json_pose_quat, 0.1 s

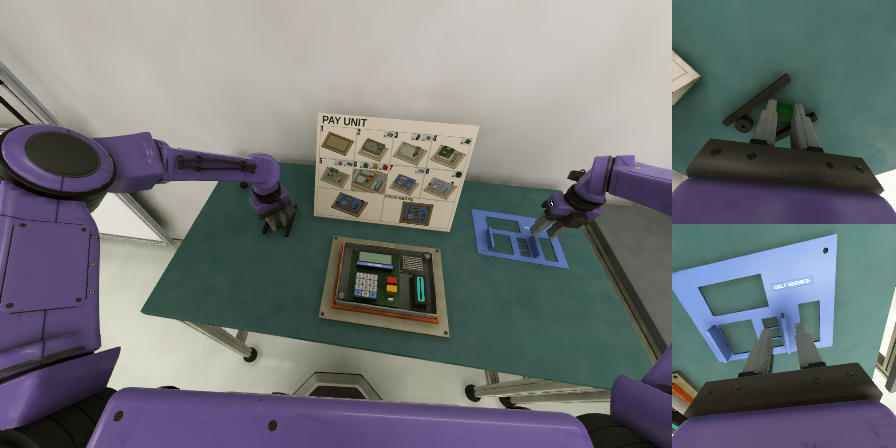R 545 -551 63, 0 0 -100, -15 -99 0, 33. L 565 200 26, 1 0 -100, -61 79 -1, 23. Base. Camera 124 3 634, 59 3 -81, 5 -100 0
{"right": {"position": [0.545, -0.551, 0.063], "rotation": [0.002, -0.997, 0.076, -0.001], "gripper": 0.033}, "left": {"position": [0.565, 0.200, 0.026], "rotation": [0.002, -0.321, 0.947, -0.002], "gripper": 0.023}, "base": [0.000, 0.000, 0.000]}

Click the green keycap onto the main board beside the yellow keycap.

{"left": {"position": [0.565, 0.200, 0.036], "rotation": [0.003, -0.321, 0.947, -0.002], "gripper": 0.000}}
